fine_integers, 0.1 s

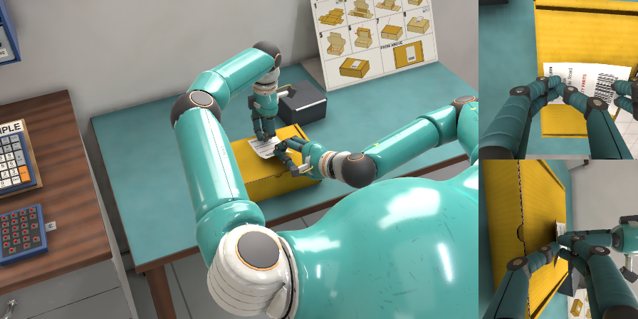R 503 -21 110, 86 34 -39, 41 0 91, 0, tips 0 -6 145, 12 7 146, -12 6 147. L 592 -13 98, -1 1 -100, -100 1 1, 0, tips 0 4 144, 12 -4 146, -12 -5 146. Base. Camera -316 377 952, 69 -24 -69, -36 -93 -4
50316,-2057,10960,13946,17546,12895,0,0,-613,14462,1151,676,14555,-1152,599,14656,59234,-1324,9836,-22085,22342,157,0,0,401,14438,1151,-396,14606,-1152,-495,14579,0,0,0

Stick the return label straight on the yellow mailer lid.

50309,-2080,10970,13941,17545,12890,0,0,374,13976,1152,-84,14273,-1152,-321,14251,59294,-1369,8792,-22092,22332,110,0,0,89,14301,1151,-85,14499,-1151,-298,14511,-9,3,1
